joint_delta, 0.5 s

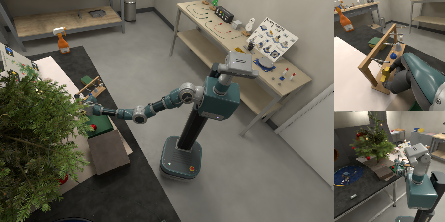R joints 20 45 76 47 -63 -76 133, 64 -856 32, -16 -67 -72, -97 23 0, 10, tips 15 28 124, 15 64 125, 6 44 70, -10 40 62, -21 39 56. Torso joints 679. Base. Camera 806 -261 1137, -61 0 -80, -19 97 15

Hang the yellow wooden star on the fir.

R503481498548501482474490t501505499i501495499m500501496r499502498l500501498 B500500500
